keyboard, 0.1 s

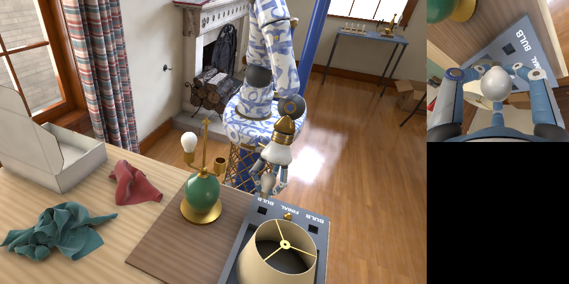R 199 550 553, -14 94 -31, 99 13 -5, 25, tips 0 -23 144, 17 10 143, -16 9 143. Base. Camera 704, 4 58 82, 100 -7 0

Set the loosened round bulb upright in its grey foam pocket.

> d2 f9 q2 j1 x15
